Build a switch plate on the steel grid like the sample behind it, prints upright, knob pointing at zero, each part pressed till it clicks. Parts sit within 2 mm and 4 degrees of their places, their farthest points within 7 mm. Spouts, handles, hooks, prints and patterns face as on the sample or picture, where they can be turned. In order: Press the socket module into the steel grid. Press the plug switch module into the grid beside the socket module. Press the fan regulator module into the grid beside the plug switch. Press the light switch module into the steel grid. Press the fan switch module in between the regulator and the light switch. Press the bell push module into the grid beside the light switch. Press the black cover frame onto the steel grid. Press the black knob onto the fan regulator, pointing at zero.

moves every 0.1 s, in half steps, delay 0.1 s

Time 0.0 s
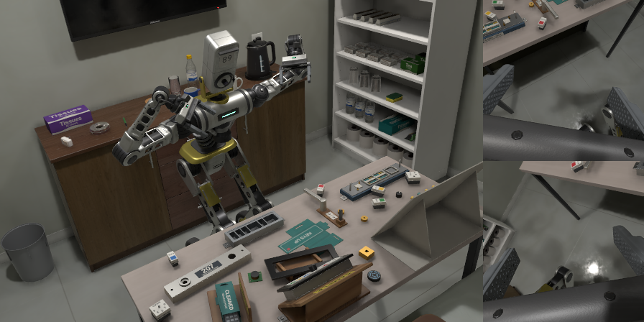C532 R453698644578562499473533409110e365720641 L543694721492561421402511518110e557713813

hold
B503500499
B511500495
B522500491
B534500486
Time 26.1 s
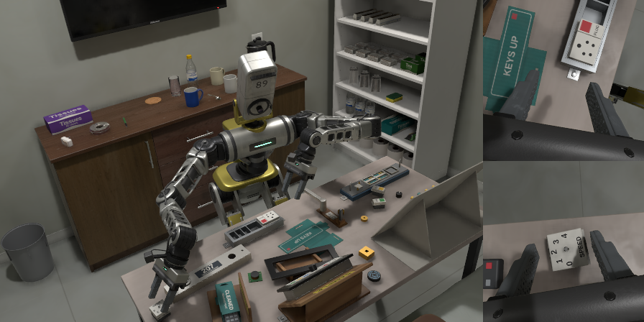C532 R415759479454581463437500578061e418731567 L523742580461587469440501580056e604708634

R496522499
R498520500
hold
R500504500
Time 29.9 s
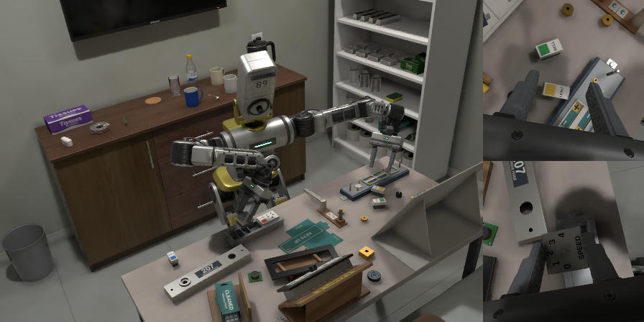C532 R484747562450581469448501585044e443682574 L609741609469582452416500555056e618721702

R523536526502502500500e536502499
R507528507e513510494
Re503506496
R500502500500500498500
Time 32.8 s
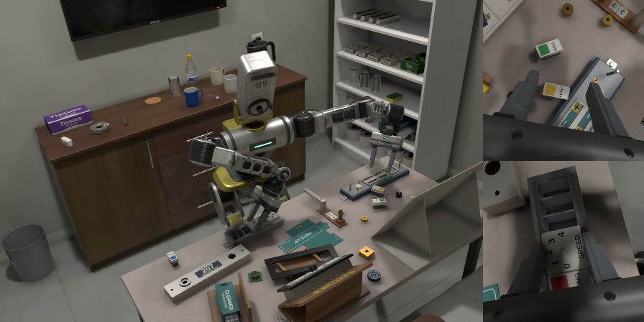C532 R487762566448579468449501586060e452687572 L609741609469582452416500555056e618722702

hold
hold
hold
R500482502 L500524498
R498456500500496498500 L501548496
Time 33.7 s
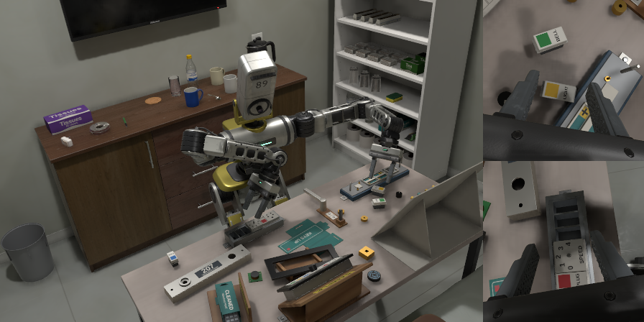C532 R484743565454579461437501577061e442676579 L609756609468582452416499555056e617723705

R426454469500470500500e387496524 L498520500
R418480466500474500500e384520517
R427494471500482500500
R447500478500490502500 L500500500
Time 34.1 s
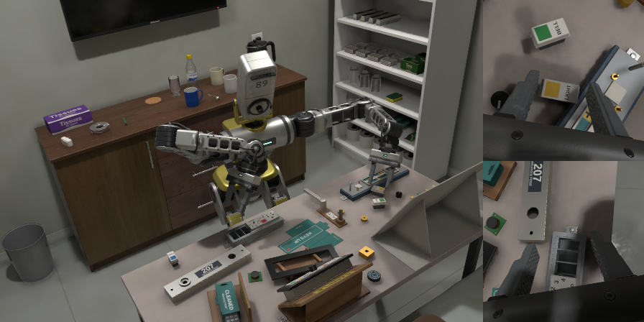C532 R468737558462580453423501564061e419678583 L609759609468582452416500555056e617723706

R473500488500494502500
R490500497
hold
R500500500500502500500
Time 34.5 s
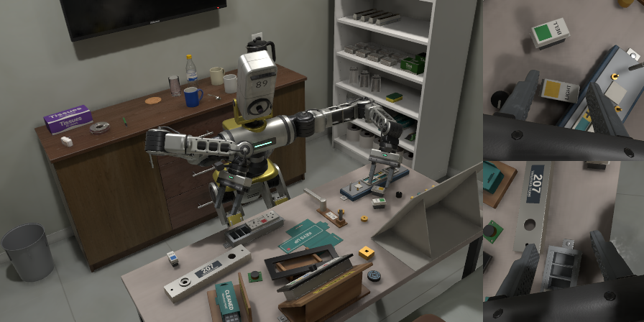C532 R465737557463580452421501562061e414680584 L609759609468582452416500555056e617723706

L500502500
L500510498
L502518498498500498500
L502520498
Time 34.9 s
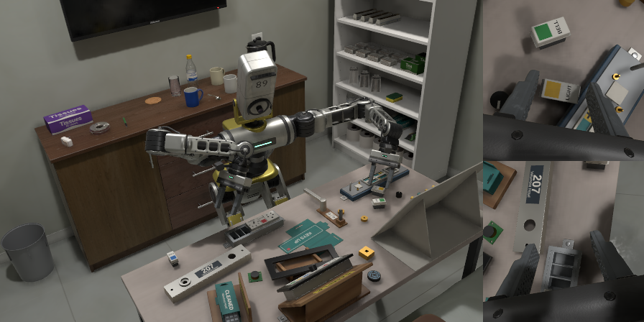C532 R465737556463580452422501562061e414680584 L609761608469582452416500555056e617723706

L500518500500500500500
L498512500
L500504500
hold
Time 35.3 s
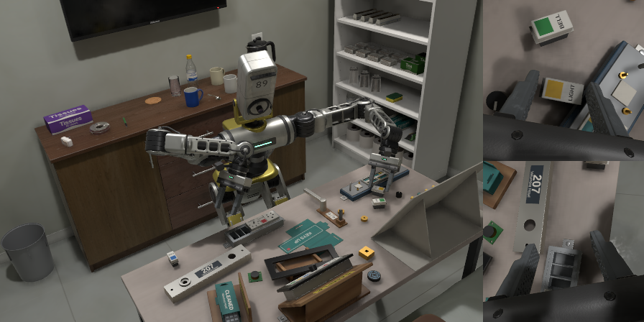C532 R465737557463580453422501563061e414680584 L609763608469582452416500555056e617723706

L500500500500500500460
L500500500500500500460
L500500500500500500460
L500500500500500500490
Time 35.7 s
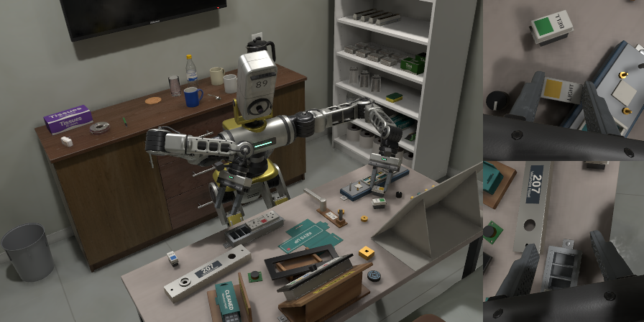C532 R465737557463580453422501562061e414680584 L609763608469582452416500555044e617723706

L500500500500500500490
L500500500500500500490
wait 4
R491482495500498500500
R479466491500494500500
R466466485500482500500
R455480479500470500500
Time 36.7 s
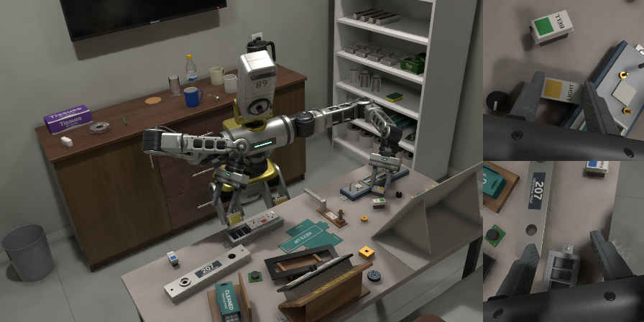C532 R461732555466580450418501558061e408682587 L609763608469582452416500555044e617723706

R449490476500462500500
R447494476500462500500
R449498476502462500500
R449500476502464500500
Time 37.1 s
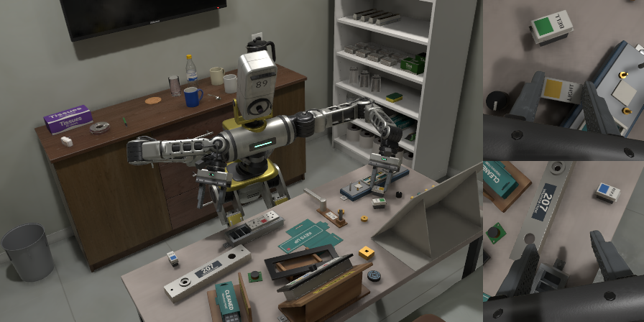C532 R450730550481580444406501533061e390697593 L609763608469582452416500555044e617723706

R453500479500474500500
R458500482500484502500 L500496500
R475500488500492502500 L500478500
L496452499500502500500
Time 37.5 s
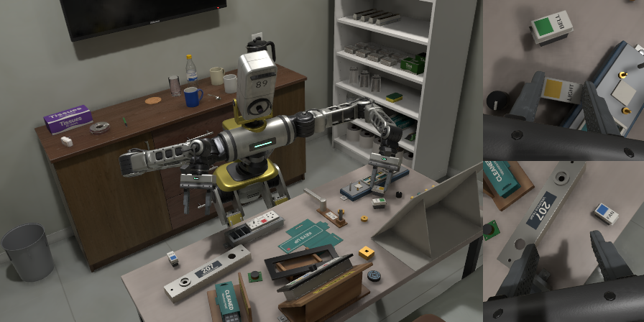C532 R441730546489581442402500519061e382709598 L609762608469582452416500555044e617723706

L481428493500504500500
L460418486500506500500
L433436474500510500500
L412464467500510500500
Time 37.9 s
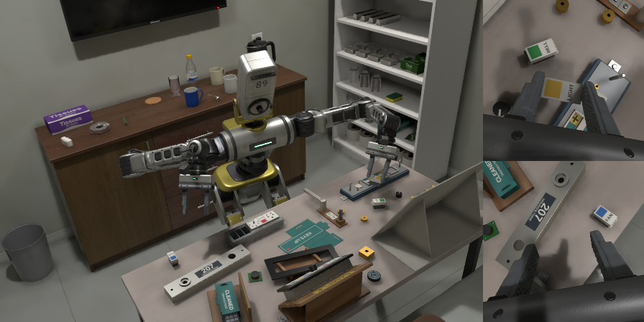C532 R441730546489581442402500519061e382709598 L601747605467582453419501558044e619722700

L400486463500510500500
Re500500500 L396494463500510500500e511488441
L395500460500510502500
L397500461500508500500
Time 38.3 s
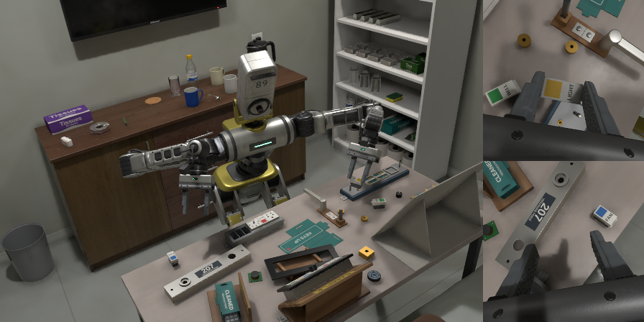C532 R441730546489581442402500520061e382709598 L579745597464582456423501564044e621720687

L396502463500510500500
L396500463498510502500
L396500463500510502500e489482409
L396498463500510500500
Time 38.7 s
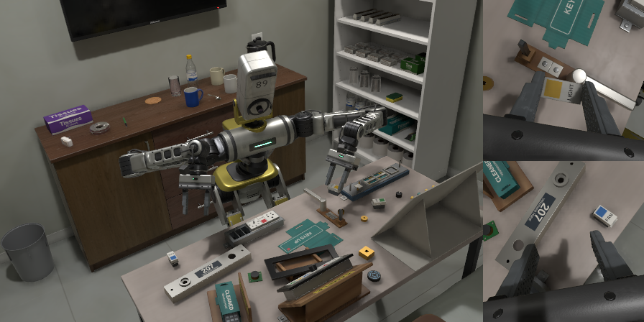C532 R441730546489581442402500520061e382709598 L557745589460582459428500569044e620717668

L397498461500508500500
L397500461500508502500
L396500463498510502500
L396500463498510500500
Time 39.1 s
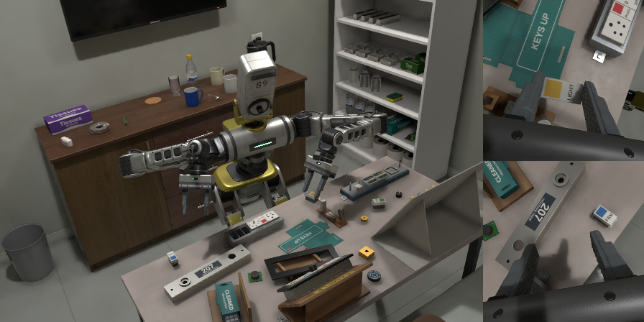C532 R441730546489581442402500520061e382709598 L535745581457582461433500574044e613714647

L398498463500508500500
L399500461500508500500e434480415
L396500463500510500500e430482423
L396500463498510500500e424488428
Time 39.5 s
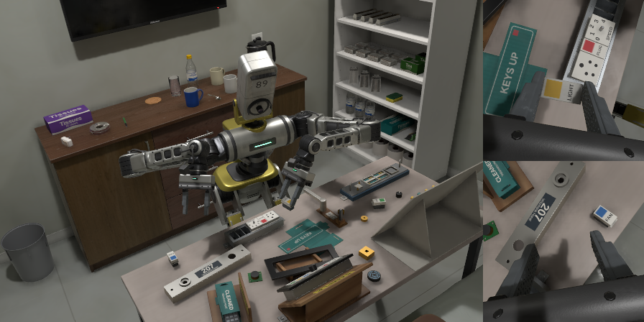C532 R441730546489581442402500520061e382709598 L513745572455582465438500579044e599710628

L396500463498510502500e417492433
L399498461500510502500
L399498461500510500500
L398504463498508500500
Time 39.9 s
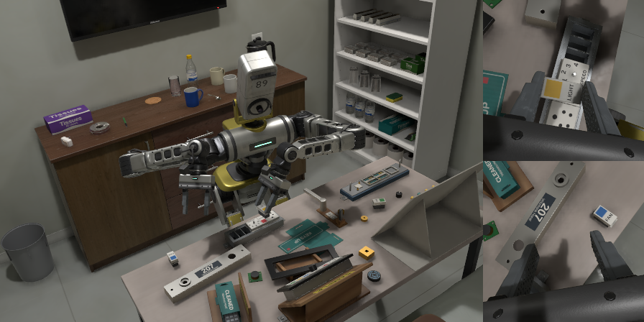C532 R441730546489581442402500520061e382709598 L491745564453582468444500583044e580709615

L408514466498508502500
L421526470500506502500
R500500500 L453532479500504502500
L479532491
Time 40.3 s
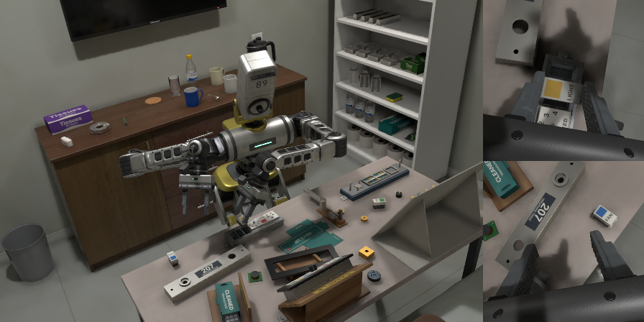C532 R441730546489581442402500520061e382709598 L474750558451582470448500586044e565712608

L496520497
hold
hold
hold
L504508501500502498500
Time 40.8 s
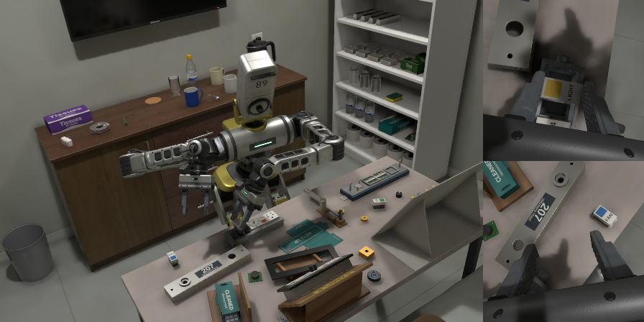C532 R441730546489581442402500520061e382709598 L474752558451582470448500586044e564713608

L504516501
L502518500
L500518500
L500520500
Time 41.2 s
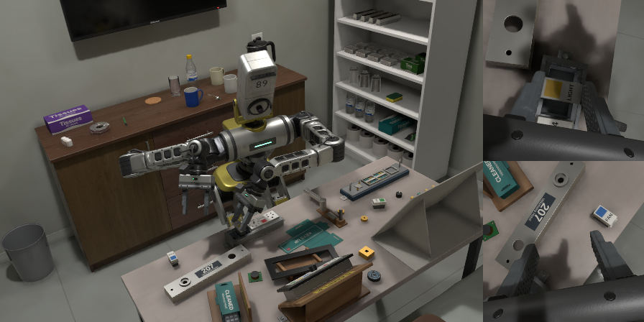C532 R441730546489581442402500520061e382709598 L474756558451582471449500586044e565715608

L500522500
L502528500
L502530498
L502536498
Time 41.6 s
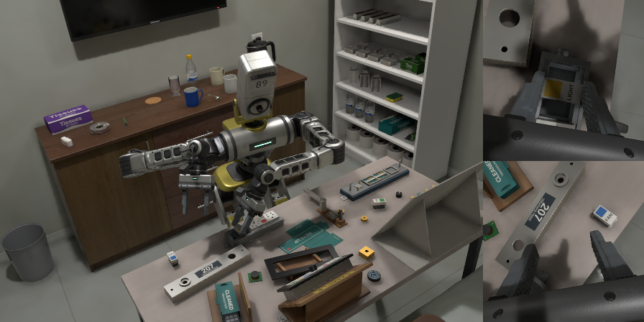C532 R441730546489581442402500520061e382709598 L474760558450582470449500586044e565717608

L502538498
L502534498
hold
hold
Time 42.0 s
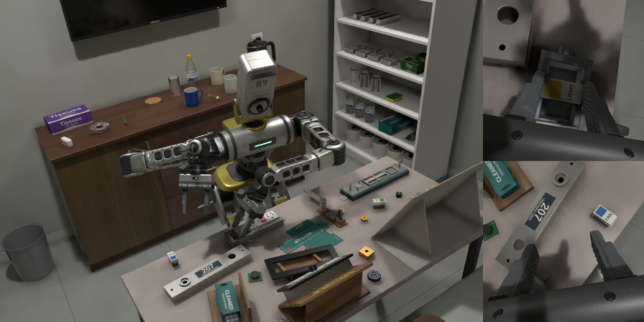C532 R441730546489580442402500520061e382709598 L474761558449580469449501586044e566718608

L502520498501500496500
L502508498500500498500
L502504498
L502502498500500498511
hold
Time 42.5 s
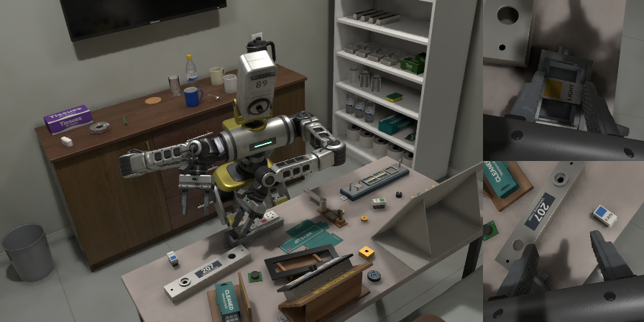C532 R441730546489581442402500520061e382709598 L474761558449580469449501586044e566718608

hold
hold
hold
hold
L500476500
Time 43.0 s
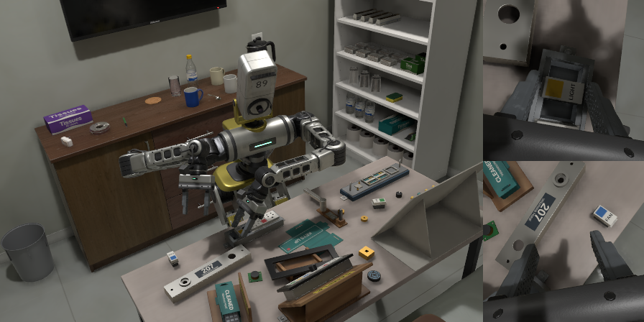C532 R441730546489581442402500520061e382709598 L474761558450581469449501586055e566718608

L504450503500496500500
L518424505500490500500
R498502500500502500500 L535414507500482500500
R491506495502508500500 L563430513500478500500
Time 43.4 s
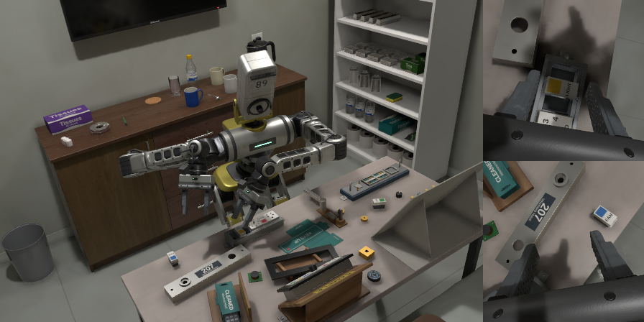C532 R441730546488581442402500520061e382709598 L478747559452581466443501582055e568710610

R479514489502516498500 L588458519500478500500
R470522483504526499500 L604482521500478500500
R462528482506532499500 L608494524500476500500
R459530480507536497500 L608502524502476500500e585492557
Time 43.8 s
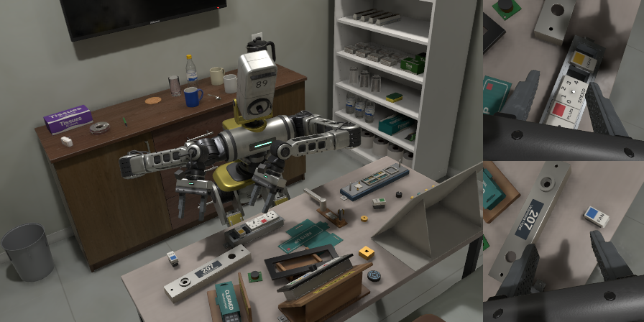C532 R435735543480582447407500536061e382710598 L498741563458581458430501571055e585706618

R457532479507536497500 L610502524502478500500
R459532480507536497500 L610500524500478500500
R460532480507536497500 L609502526500478500500
R462534480507536495500 L610502524502476500500
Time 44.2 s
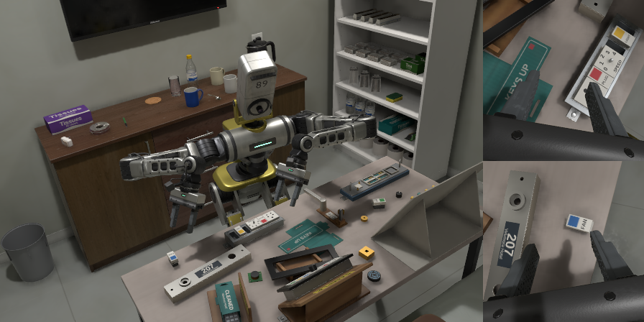C532 R425742538468586460422500563061e383712597 L525741570466580451418500557055e602706633

R464536483507536495500 L608502524502476500500
R468542485505536495500 L608502524502478498500
R471544488505536495500 L604502523500478498500e545506579
R479544491505534495500 L586500519500484500500
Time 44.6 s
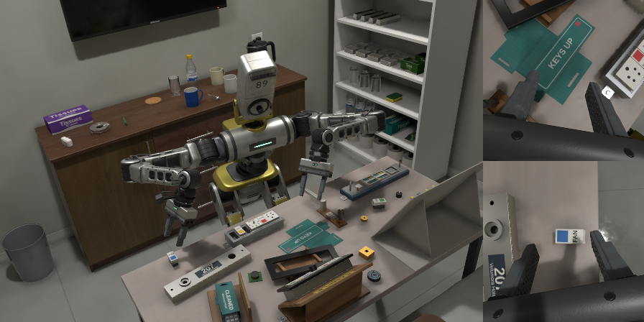C532 R419750535463589472439500579061e384712595 L545741574474581447410500544055e613709649

R487542494503528496500 L562500515500490500500
R494540497500518498500 L533500509
R498532500500510498500
R498520500 L500500500
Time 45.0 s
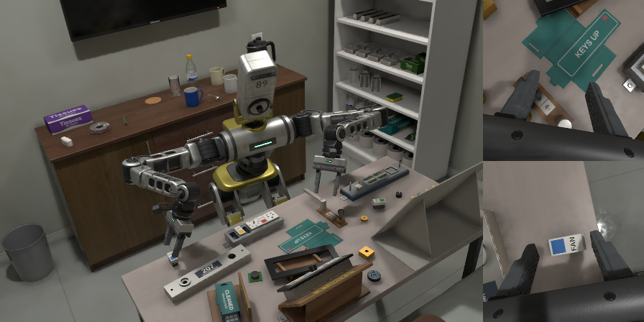C532 R417758534461590478452500587061e384713594 L553741576476580446408500540055e616710656

hold
hold
hold
R498510500
R496520499
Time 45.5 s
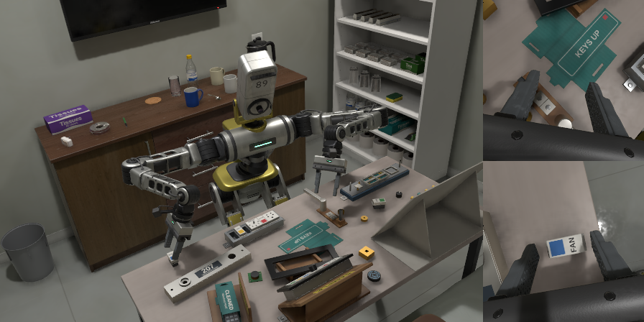C532 R417760534462590479452500588061e384713594 L553741576477581446408500540055e616710656

R498524500
R500518500
R500510500
hold
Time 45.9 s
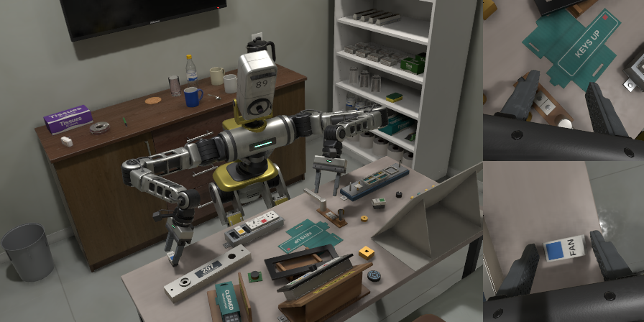C532 R417764534462590479452500588061e384715594 L553741576477581446408500540055e616710656

hold
R500500500500500500460
R500500500500500500460
R500500500500500500460
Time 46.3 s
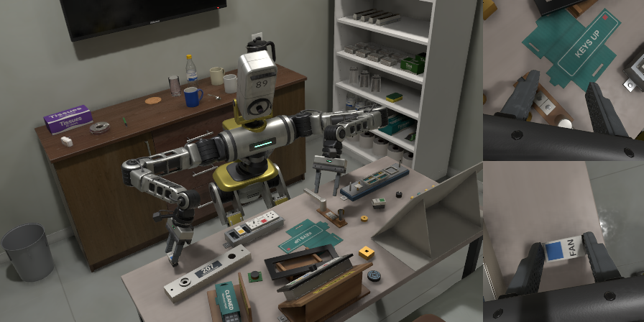C532 R417764534462590479452500588044e384715594 L553741576477581446408500540055e616710656

R500500500500500500490
R500500500500500500490
R500500500500500500490
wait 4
R500480500 L520500503500496500503
R504454501 L543500508500490500504
R517428507 L570500516500484500500
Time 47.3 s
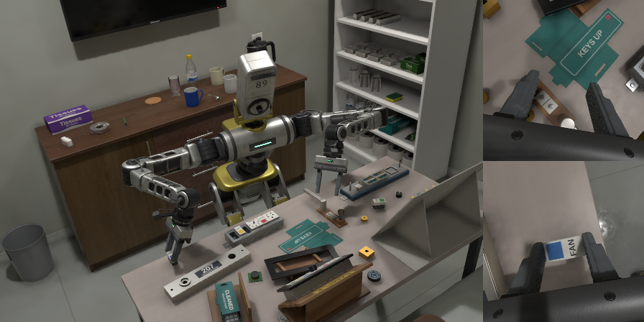C532 R417760534462590479452500588044e384714594 L557741577478581445407500537059e617711659

R532418513 L588500521502480500500
R559434527502498500500 L600498523502476500500
R580458536 L602498523500474500500
R593482540 L602500523500474500500
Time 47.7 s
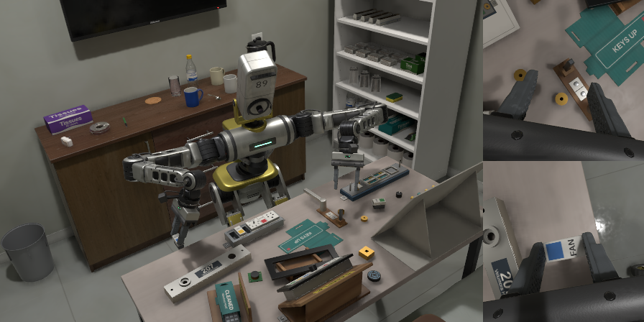C532 R428746539462590478451500587044e389706589 L577741582488581443402500521059e621714673

R597494543500498500500 L601500525500476500503
R597500543 L600498523500476498500
R597502543 L594498522500476498500
R597502541e572456464 L576500517500484500500
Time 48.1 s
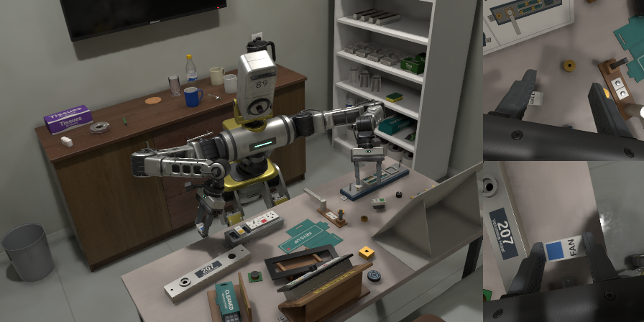C532 R449745548462590478450500587044e401698581 L598741587498581441400500503062e621717685

R599502543502498500500e581444473 L555500514500492500500
R599502543e588442481 L529500508500496500500e498496514
R595504540500498498500e588458481
R582514534e578476481
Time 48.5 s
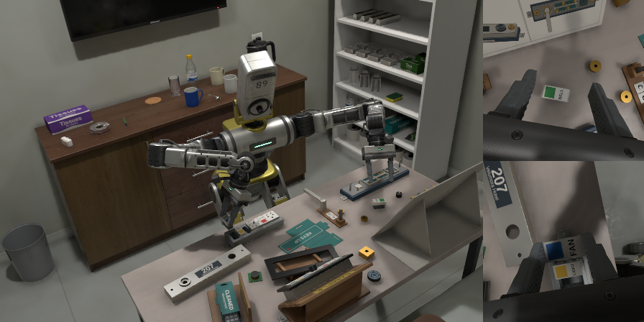C532 R472746558462590477449500586044e420687576 L606741589500581441400500499062e621717688

R567528528e567490482
R540532518
R517530509
R504520501 L500500500
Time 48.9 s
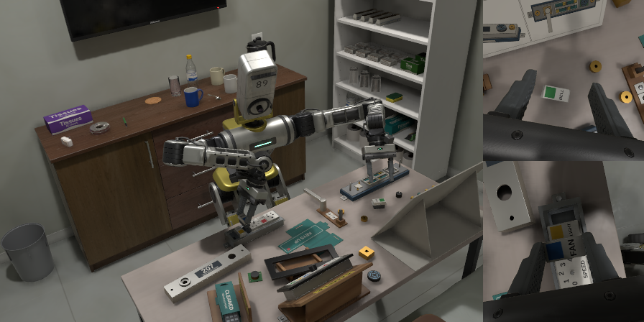C532 R479752562462590478449500586044e430687573 L606741589500581441400500499062e621717689

hold
R500500500
hold
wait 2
R498508500
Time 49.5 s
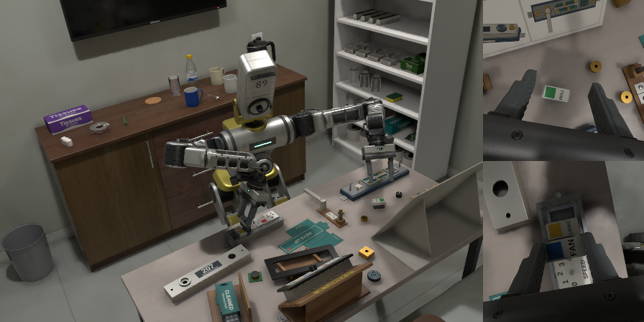C532 R480753561463590478449500586044e430687573 L606741589500581441400500499062e621717689

R496516499500498502500
R498518500
R500518500
R500520500
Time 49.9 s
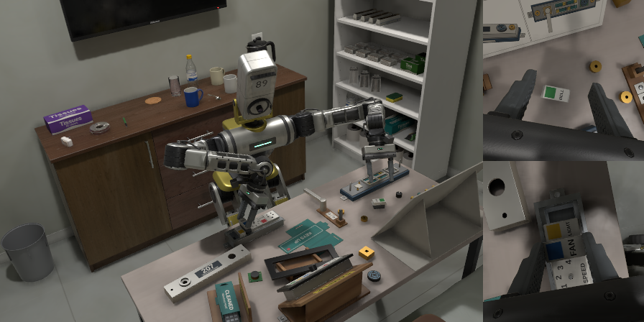C532 R479757561462590477448500585044e430689572 L606741589500581441400500499062e621717689

R500522500
R498526500
R498530500
R498538500
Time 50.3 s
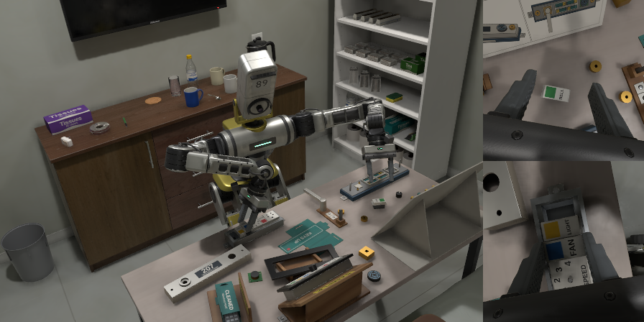C532 R479760562462590477448500585044e431691571 L606741589500581441400500499062e621717689

R498540500
R498540500502500498500
hold
hold
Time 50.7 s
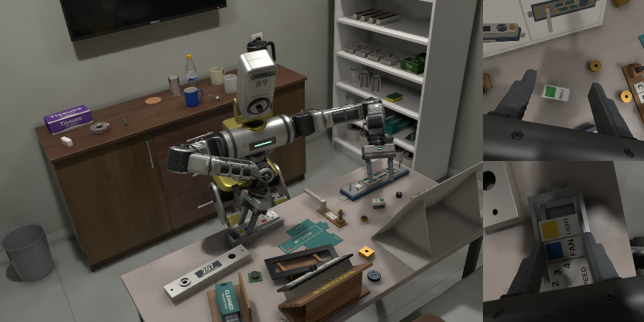C532 R479762562461589475448501586044e432691570 L606741589500581441400500499062e621717689

R498518500502500498500 L501500496
R498508500500500500500
R498502500
R500500498500500500517
Re501492504
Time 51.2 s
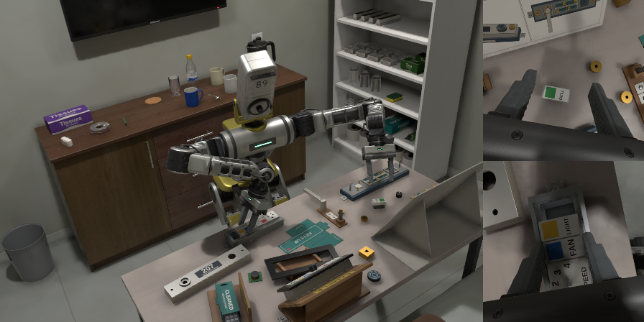C532 R479762562461588475448501586048e432691570 L606741589500581441400500499062e621717688

hold
R500500500
hold
hold
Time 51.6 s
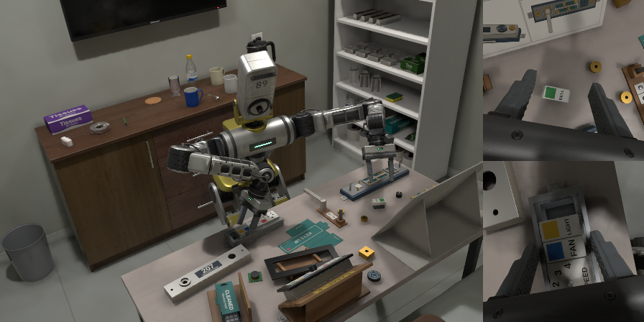C532 R479762561461588475448501586061e433690571 L606741589500581441400500499062e621717688

R500476500 L498524502
R498448500 L498548502
R494420497503508496500 L500568502
R485408490503518494500 L498572502
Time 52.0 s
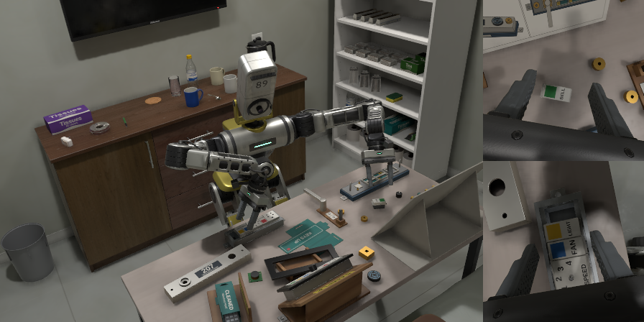C532 R479752561461589476450501587061e430687573 L606749589501581441400500499062e621719690

R464420472503524492500 L498562502
R440444453505524493500e440498522 L500542502
R422472440505524493500 L500522500
R418490437503524492500
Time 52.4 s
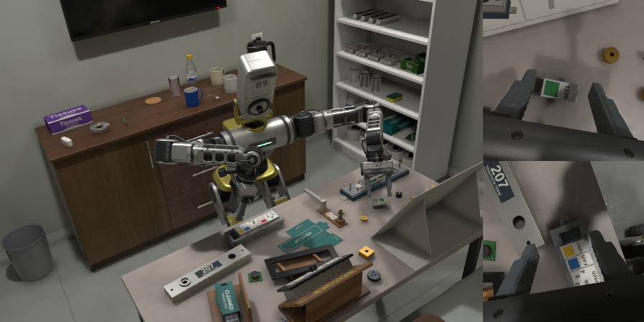C532 R465739551464592487468501595061e418687577 L606759589500581441400500499062e621721692

R431500447501520494500
R449502460501514496500
R473502478
hold
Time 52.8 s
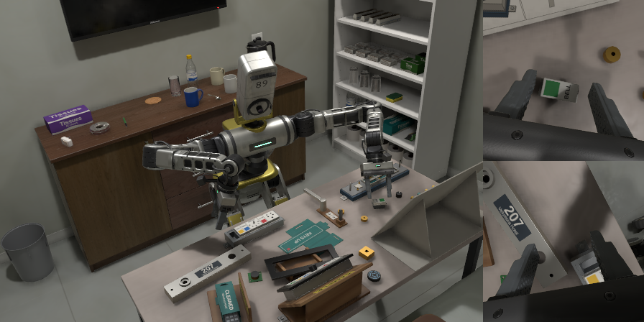C532 R456739544465593491476501597061e410691579 L606759589500581441400500499062e621721692

hold
hold
hold
L500510500
L502518500500498500500
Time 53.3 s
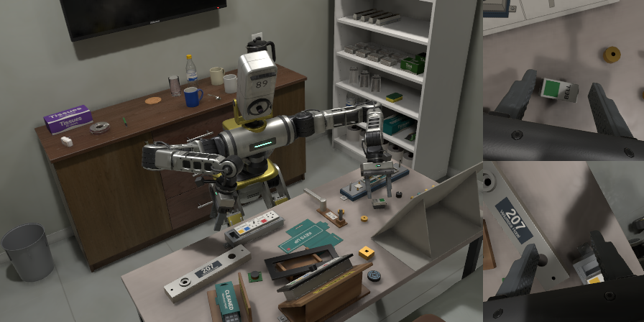C532 R456739544465593491476501597061e410691579 L606759589501581441400500499062e621721692

L502522502
L500518500
L500512500
L500504500
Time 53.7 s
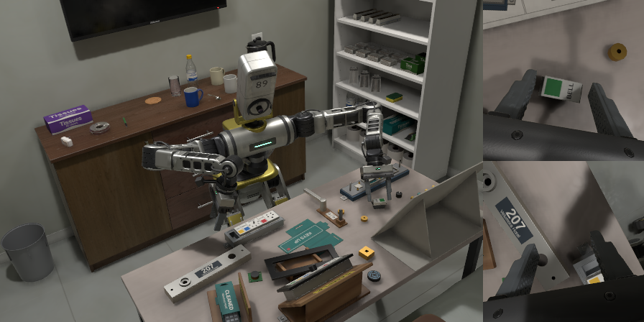C532 R456739544465593490476501597061e410691579 L606763589501581441400500498062e621722692

hold
L500500500500500500460
L500500500500500500460
L500500500500500500460
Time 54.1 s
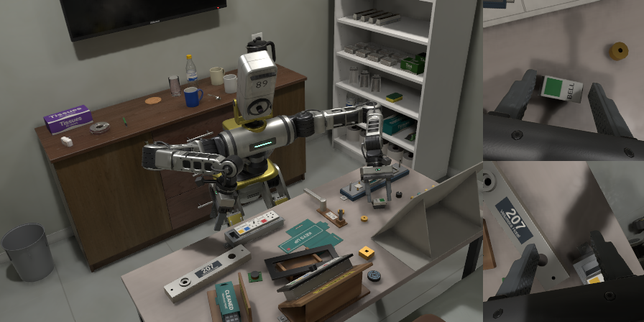C532 R456739544465593490476501597061e410691579 L606763589501581441400500498046e620722692

L500500500500500500490
L500500500500500500490
L500500500500500500490
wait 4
R492500497500510498500 L500476500500502500500
R487498492501520494500 L494448499500504500500
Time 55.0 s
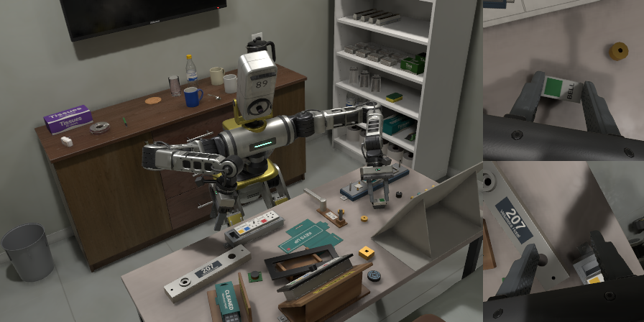C532 R456739543465593491479501598061e410692579 L606762589501581441400500499044e620722692

R479500489501528492500e487502506 L477424495500512500500
R477500489501532490515 L453416487500518500500
R477498489500534488500 L424436481500522500500
R477500489500536488519 L401466475502524500500
